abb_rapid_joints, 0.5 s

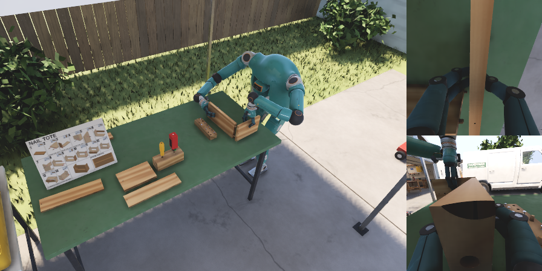R joints 50 41 -29 77 138 -65 -3, 517 -57 85, -2 100 -1, 100 2 0, 28, tips 0 -23 146, 12 22 147, -12 22 147. L joints 83 65 -54 121 88 -98 -17, 417 184 106, -2 1 -100, 0 100 1, 11, tips 0 17 145, 12 -11 147, -12 -11 146. Torso joints 422. Base. Camera 1589 1156 1359, -46 -57 -68, -81 58 5
T_ROB_R: MoveAbsJ [50.2,40.8,-28.9,76.7,138.4,-64.8,-2.7], vmax, fine, tool0;
T_ROB_R: g_MoveTo 28.4;
T_ROB_R: Set_thumb [0.0,-23.2,145.6];
T_ROB_R: Set_index [11.5,22.2,146.5];
T_ROB_R: Set_middle [-11.5,22.3,146.8];
T_ROB_L: MoveAbsJ [83.1,65.4,-53.6,121.3,87.6,-97.7,-16.7], vmax, fine, tool0;
T_ROB_L: g_MoveTo 11.4;
T_ROB_L: Set_thumb [0.0,17.3,145.1];
T_ROB_L: Set_index [11.5,-11.4,146.7];
T_ROB_L: Set_middle [-11.5,-11.0,146.2];
Set_torso [421.6];
Set_base [0.0,0.0,0.0];

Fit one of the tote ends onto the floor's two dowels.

T_ROB_R: g_MoveTo 28.6;
T_ROB_R: Set_thumb [0.0,-23.3,145.5];
T_ROB_R: Set_index [11.5,22.8,147.0];
T_ROB_R: Set_middle [-11.5,22.1,147.3];
T_ROB_L: MoveAbsJ [83.1,64.0,-54.3,120.8,86.7,-97.6,-16.0], vmax, fine, tool0;
T_ROB_L: g_MoveTo 0.0;
T_ROB_L: Set_thumb [0.0,-11.1,130.8];
T_ROB_L: Set_index [11.5,14.1,133.8];
T_ROB_L: Set_middle [-11.5,14.1,132.0];
